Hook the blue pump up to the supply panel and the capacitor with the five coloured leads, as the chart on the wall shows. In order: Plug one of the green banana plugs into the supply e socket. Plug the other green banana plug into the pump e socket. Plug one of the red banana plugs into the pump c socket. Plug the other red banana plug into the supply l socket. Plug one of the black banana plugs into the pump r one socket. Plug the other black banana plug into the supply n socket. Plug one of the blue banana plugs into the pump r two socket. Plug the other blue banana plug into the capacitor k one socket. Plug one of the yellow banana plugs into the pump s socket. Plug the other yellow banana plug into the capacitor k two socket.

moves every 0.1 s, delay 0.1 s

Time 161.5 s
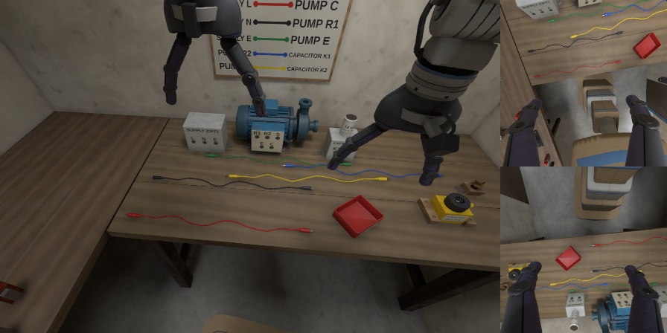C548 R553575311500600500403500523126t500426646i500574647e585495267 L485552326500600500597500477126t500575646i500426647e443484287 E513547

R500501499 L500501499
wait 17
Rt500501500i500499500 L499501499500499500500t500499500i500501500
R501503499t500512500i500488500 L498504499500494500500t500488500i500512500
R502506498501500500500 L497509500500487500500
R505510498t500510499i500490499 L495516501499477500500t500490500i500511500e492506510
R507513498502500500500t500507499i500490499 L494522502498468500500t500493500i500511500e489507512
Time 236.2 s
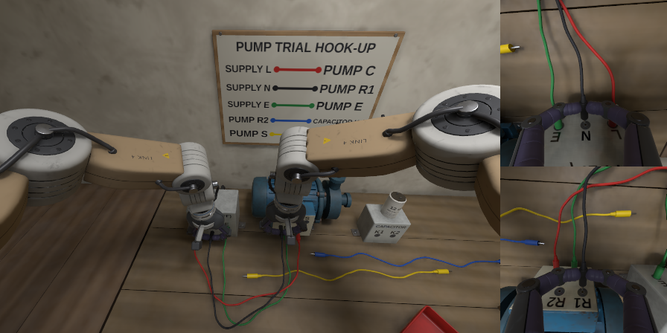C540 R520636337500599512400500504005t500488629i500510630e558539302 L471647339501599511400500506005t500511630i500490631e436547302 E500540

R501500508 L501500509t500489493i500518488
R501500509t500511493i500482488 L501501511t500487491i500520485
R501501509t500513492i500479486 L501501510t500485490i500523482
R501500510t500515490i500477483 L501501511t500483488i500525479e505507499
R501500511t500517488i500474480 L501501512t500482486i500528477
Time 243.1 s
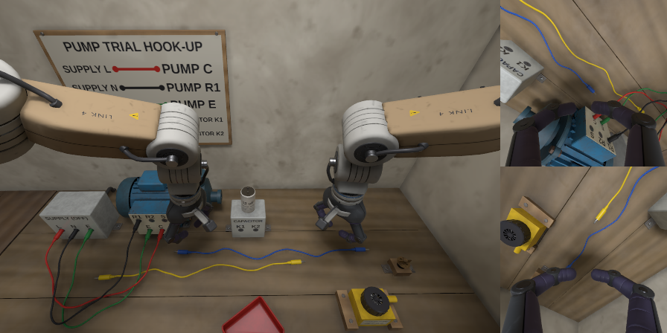C540 R554625330512599508443500582020t500482630i500518630e585530300 L462625330488599509441500420020t500519630i500482630e429531301 E500540

R528515505500525500500 L489514504500472500500
R529517505500525500500 L489517503500472500500
R529519506500524500500 L489519503501473500500
R525523505501519499500 L491523503501479500500
R520525503501513499500 L492525503500486500500
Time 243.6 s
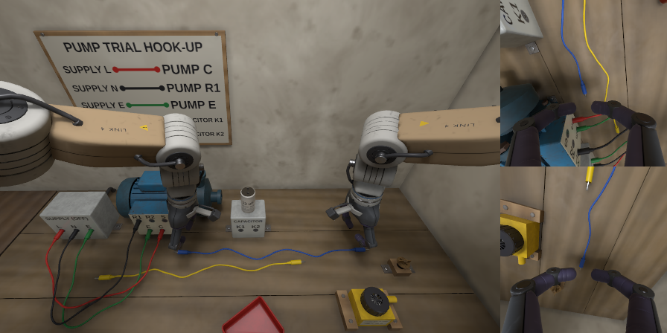C540 R569634333514599502484501599020t500482630i500518630e591539299 L456634332485599502487500401020t500519630i500482630e429541302 E500540

R517527503501509500500 L493527502500490500500
R514525502500506500500 L495525501501494500500
R509519501500503500500 L497519501501496500500
R505513500501501500500 L498513500
R502506499501501500500 L499507499
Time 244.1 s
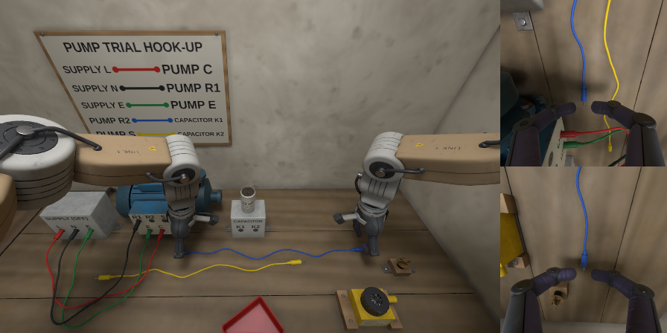C540 R577646335515599500497500600020t500482630i500518630e592547299 L453646333485599500502500400020t500519630i500482630e430550302 E500540

L499502499500500500500
hold
hold
R500504500 L499504499500501500500
R501510500 L497508499500502500500
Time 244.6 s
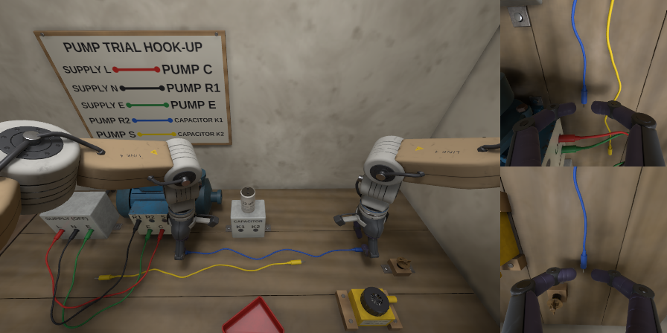C540 R577647335515599500498500600020t500482630i500518630e592548299 L453647333485599500502500400020t500519630i500482630e430550302 E500540

R501517499500501500500 L495516498500503500500
R501522499 L494521498501504500500
R501520499 L497520498
R501516499 L499517499500501500500
R500511499 L500513499
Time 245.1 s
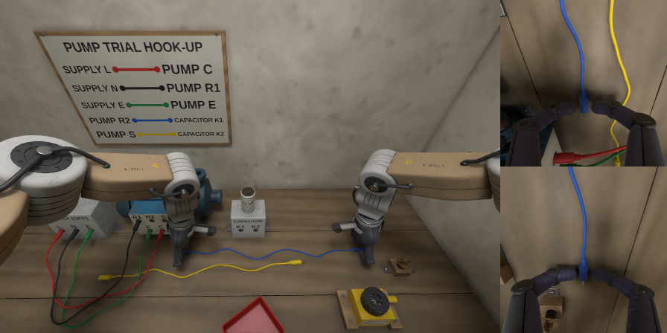C540 R578657335515599500499500600020t500482630i500518630e590555299 L451657333485599500497500400020t500519630i500482630e431557302 E500540

R499508499 L499508499e500510498
L499505499
Ri500500501
Rt500504501i500496501 Lt500497501i500504501
hold
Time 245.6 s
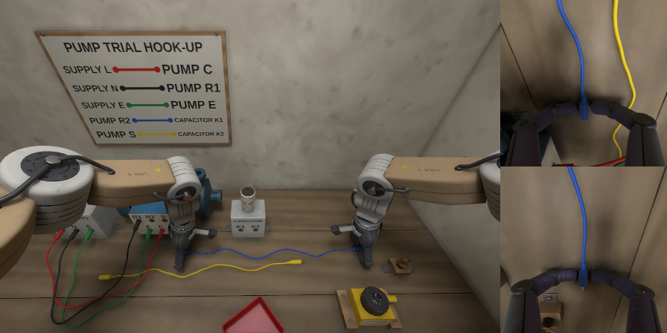C540 R578658336515599500499500600017t500483629i500517629e590556300 L451658333485599500497500400018t500518629i500483629e431559302 E500540

Lt500497501
Rt500502501i500497501 Lt500498501i500504501
Rt500502501i500497501 Lt500498501
Rt500502501i500496501 Lt500498501i500504501
Rt500499500i500498500 Lt500501500i500501500
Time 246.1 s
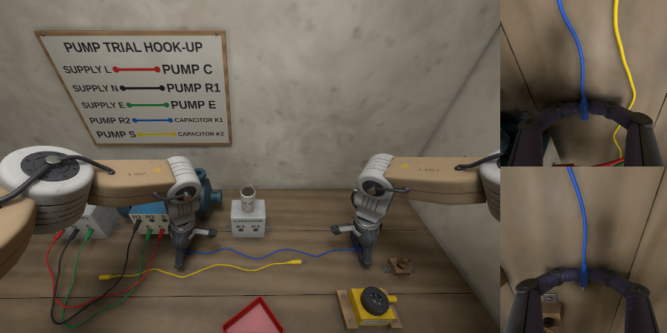C540 R578658336515599500499500600009t500487629i500512630e590556300 L451658333485599500497500400009t500514629i500488630e431559302 E500540

Rt500504498i500492496 Lt500497498i500507496
Rt500508495i500487492 Lt500492495i500513492
R500503498t500509495i500486492 Lt500491496i500514492
Rt500510496i500486493 Lt500490496i500514493
Rt500509496
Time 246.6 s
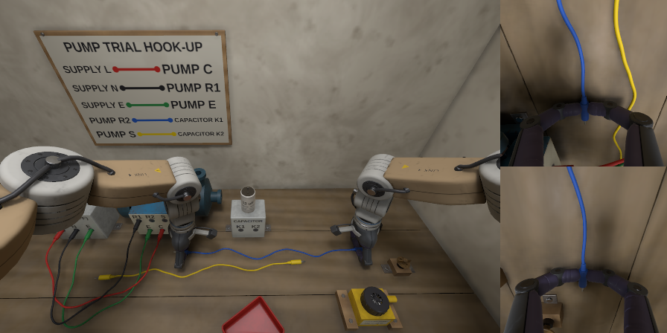C540 R578658335515599500499500600006t500488628i500510628e590556300 L451658333485599500497500400006t500513627i500490628e431559301 E500540

hold
hold
R500498499t500514492i500478486 L500498499t500486492i500522486
R500492499t500518488i500474480 L500492499t500482488i500526480
R499486499t500519487i500472478 L500486498t500483489i500526481
R498482498t500516490i500475483 L501482498t500486492i500523485
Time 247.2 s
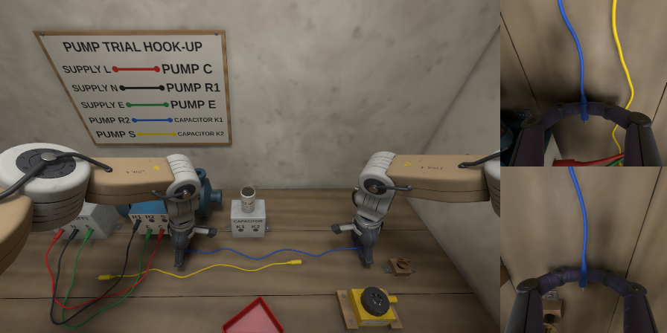C540 R578655335515599500499500600005t500490628i500511629e591553299 L451655333485599500497500400005t500511628i500490629e430557302 E500540

R498477497t500512493i500479487 L502478498t500490495i500518490
R497473497t500509495i500484491e503480501 L503473497500501500500t500492496i500514492
R491467496500496500500t500508496i500486492e502475500 L504466495500504500500
R486463493500490500500e501473499 L505463494500509500500e495468500
R480466491500482500500t500510494i500484490 L504466492500517500500t500490494i500516490e495465499
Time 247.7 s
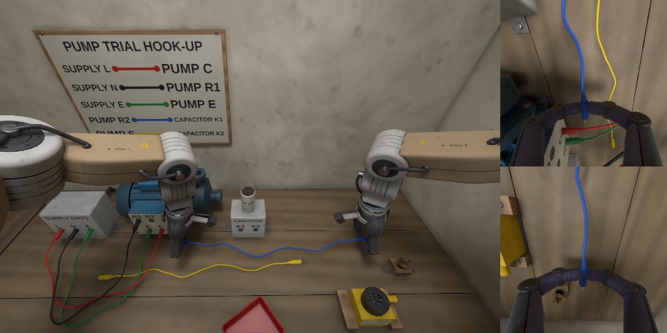C540 R574639333515599502492499600005t500489629i500510630e594541298 L453638331485599502490501401005t500512629i500490630e426544302 E500540

R474471490499475500500t500512492i500481487 L502472491499524499500t500488492i500519487e493470497
R472477489499472501500t500513491i500480486 L501478491499527499500t500491495i500514491e489479497
R472481489499471501500t500514491i500479486 L501481491499528499500t500489494i500517489e491483497
R471482490499471501500t500515490i500476483 L502482491499528500500t500487492i500520486e491481496
R472484490499471500500t500517488i500474480 L501484491499528500500t500485490i500523483
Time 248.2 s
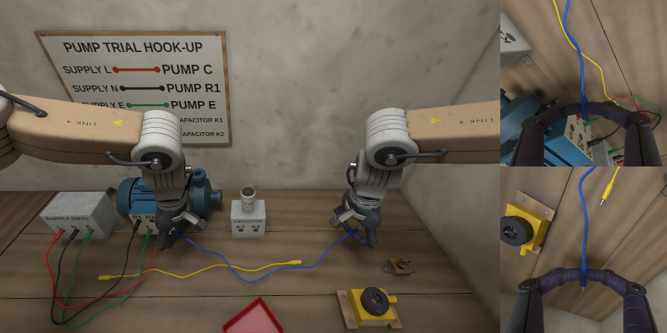C540 R559626329511599508444500583005t500489629i500511630e590531298 L455626327489599508443500418005t500512629i500490630e421532301 E500540

R474485490499472501500t500516489 L500485492499527499500t500483488i500525480
R475485490499473501500t500513492i500479486 L501485493499525499500t500486490i500523483
R481489492499480500500t500510494i500483490 L501489494499519500500t500484489i500526481
R488493495500488500500t500509495i500485491 L501493495500512500500i500525481
R495497498500494501500 L500497497500506500500t500488492i500521486
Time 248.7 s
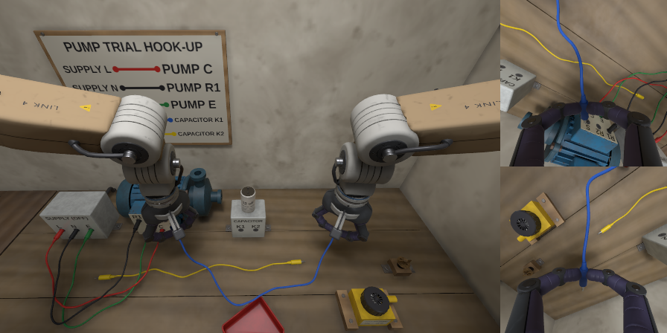C540 R548619325507599511415500553005t500489629i500511630e586525298 L455619324493599511416500446005t500511629i500490630e416525298 E500540

Lt500491495i500516490
R500501499 Lt500492495i500515491
hold
hold
hold
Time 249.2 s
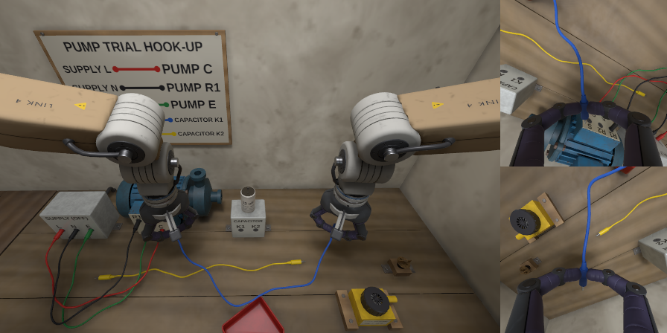C540 R548619325506599511414500552005t500489629i500511630e587525298 L455618324493599510415500447005t500512629i500490630e416525298 E500540

hold
B500504500
R500500499 B500516500
B499532501
R497500499500500499500 L497501499 B499545501
L497501499500500499500 B499549501
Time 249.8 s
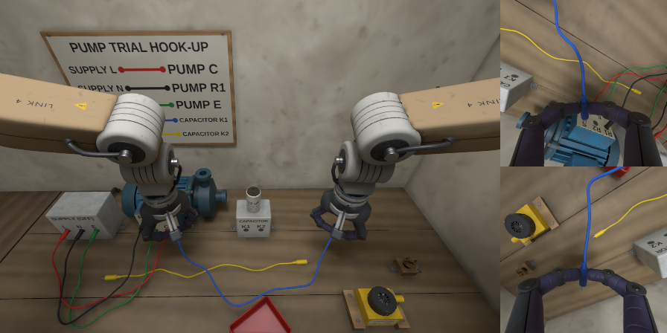C540 R547619325506599510414499552005t500489629i500511630e582525298 L454618324493599510415499447005t500512629i500490630e412525298 E500540

B499546501
B499536501
B499521501
hold
hold
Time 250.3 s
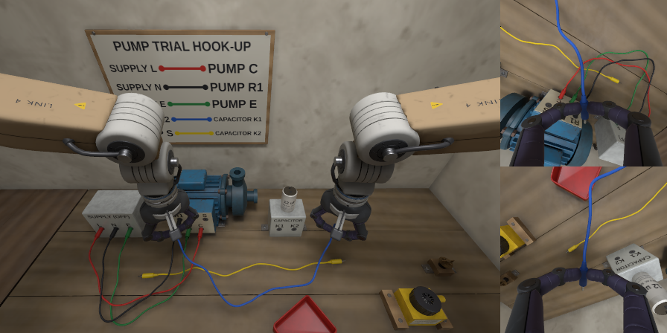C540 R548618325507599510415500552005t500489629i500511630e587525298 L456619324494599510415500447005t500512629i500490630e417525298 E500540

hold
hold
hold
hold
R500500499
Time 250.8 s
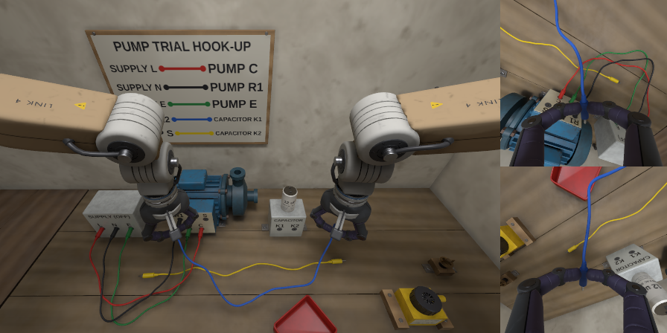C540 R548618325506599510414500552005t500489629i500511630e586525298 L455619324494599510415500447005t500512629i500490630e416525298 E500540

hold
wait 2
R496504499500498500500 L500502499500502501500
R491508498500495500500 L501503498499505501500
R483514497500490500500 L503506498499510502500
R475520497500486500500 L504509498498515504500
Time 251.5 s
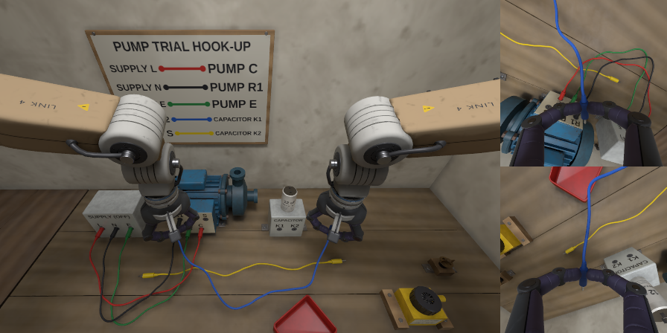C540 R544622324506599511411500545005t500489629i500511630e583527299 L456620324493599510411498454005t500512629i500490630e418526299 E500540

R468526497500482500500 L504511497498518506500
R464530497500479501500 L505513497498521507500
R462532498500478501500t500510494i500483489 L505515498499522507500
R466532500500480500500t500512492i500480486 L505516500499520506500
R475527504501485500500t500514490i500477483 L504516504500515504500
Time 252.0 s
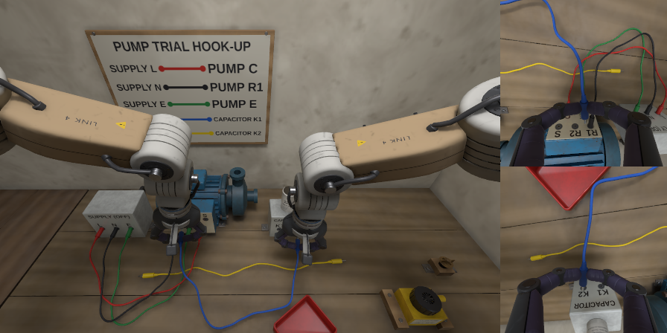C540 R525637324502599511401501510005t500489629i500510630e567538303 L458627324484598511402486490005t500512629i500490630e427529300 E500540

R484524508501490501500t500516489i500475481e481514500 L503516508500510503500
R493520512t500518487i500472478e487512501 L501517512
R497519515t500519486i500470475 L500517515501501500500
R500514514 L500514514t500490494i500516489
R501508511t500516489i500474480 L500508511i500516490
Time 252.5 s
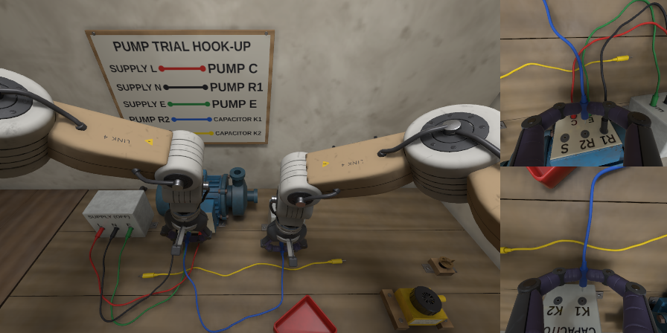C540 R521648331500599511400500501004t500490629i500510630e559546302 L459635331483598512401483498005t500512629i500490630e432535301 E500540

R500504509t500513491i500478484 L501504508t500491495i500515490
R500501506t500510494i500483489 L500502507
R500500503t500509495i500484490
L500500500
hold
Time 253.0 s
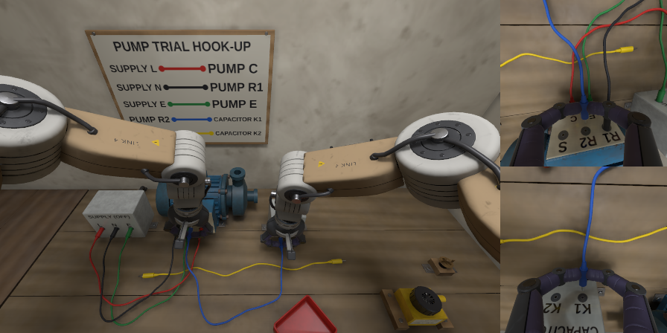C540 R521649334500599511400500501005t500489630i500510630e558547302 L459636334483598512401483498005t500512629i500490630e433537302 E500540

hold
hold
R501500504497499500500 L500500503499501500500
R501500508495499500500 L500499507499502500500
R500500509496499500500e491509498 L500500509
R499500508e493509498 L500500508
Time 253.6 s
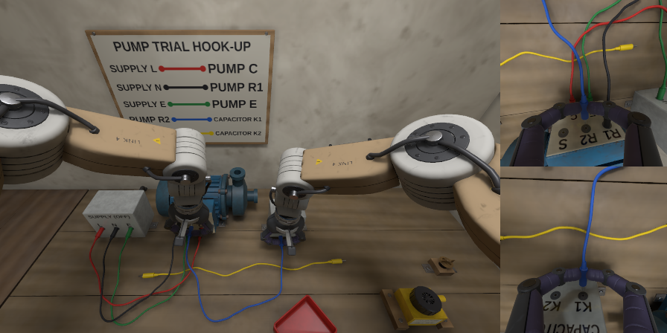C540 R521649336500600507400500500005t500489630i500510630e555549302 L459636336483598512401483500005t500512629i500490630e435537302 E500540

R500501507 L500500507
R500500508 L500500508
R500500508501500500500 L500500508
R501500508t500511492i500481487 L500500509t500490494i500516489
R501500508t500513491i500479484 L500501508t500488493i500519487
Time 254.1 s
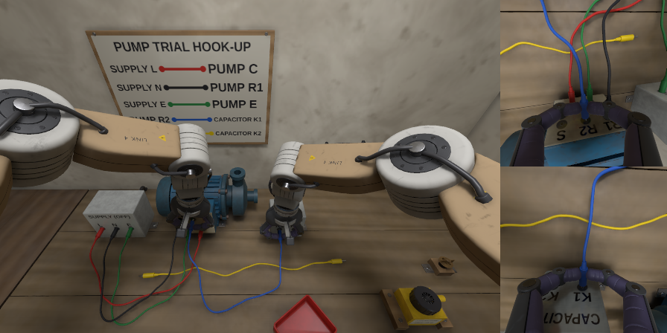C540 R520649341500600506400500500005t500489630i500510630e553551301 L459636340483598511401483500005t500512629i500490630e437539302 E500540

R501500509t500515490i500476482e493508498 L500500509t500486491i500522484
R500500509t500517488i500474479e493508498 L500500510t500484489i500524481e503506499
R500500508t500519486i500471476 L500499510t500482487i500526479
R501500508t500520485i500471475 L500499508t500481485i500528476
hold
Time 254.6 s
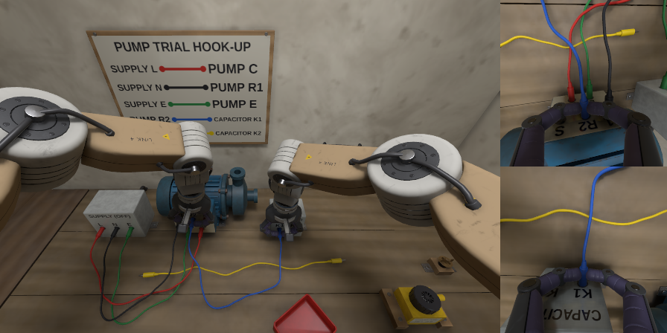C540 R520648343500600506400500499004t500489629i500510630e551554301 L458636343483598511401483501005t500512629i500490630e438540303 E500540

hold
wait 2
R501500504 L501499503
R501500501 L501499500
R501500499 L501499499
R500500498 L501499498
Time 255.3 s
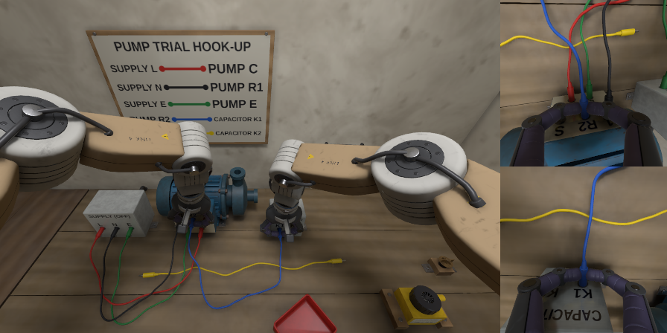C540 R521649342500600507400500500004t500490629i500510630e553553301 L458636342483598512401483500005t500511629i500490630e437540302 E500540

R500499498 L501499498
hold
hold
R500500499t500515489i500476482 Lt500485490i500523483
R500500500t500505497i500491495 L501499499t500495497i500509495
Rt500499500i500501500 Lt500501500i500499500
